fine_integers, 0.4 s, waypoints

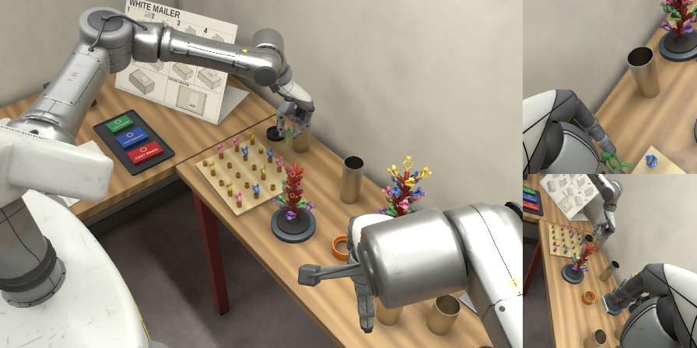R 388 -196 389, 0 0 -100, 71 70 0, 104, tips 9 -10 133, 25 112 135, 7 113 135, -11 113 131. L 706 299 153, -30 7 -95, -85 44 30, 7, tips 16 -35 134, 17 -69 135, 7 -48 70, -11 -45 63. Base. Camera 69 -405 960, 43 56 -71, 77 -64 -3
38769,-19630,38881,12159,28955,-36,10370,876,-1000,13306,2488,11228,13491,651,11270,13534,-1136,11311,13134,70637,29943,15289,15150,-24702,-3173,749,1596,-3479,13413,1675,-6877,13502,733,-4820,7014,-1062,-4523,6255,0,0,0

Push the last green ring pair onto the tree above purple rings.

38784,-19658,38869,12158,28950,-41,10370,877,-993,13308,2491,11221,13493,655,11266,13535,-1140,11305,13136,69335,25732,16052,9483,-27511,-2333,0,1677,-4143,13215,1744,-6321,13356,728,-4768,7050,-1058,-4483,6282,2,2,0
